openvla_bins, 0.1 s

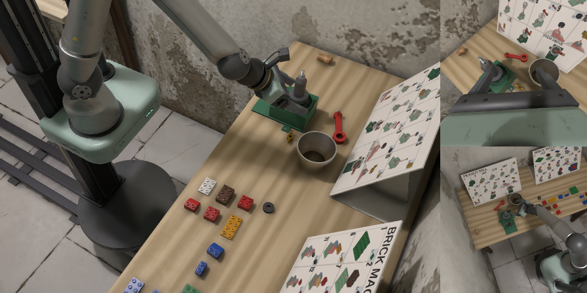R 198 -133 1085, 75 26 61, 19 80 -57, 96. Camera 1765, -3 -58 -82

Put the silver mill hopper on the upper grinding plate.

131 142 126 129 139 147 254
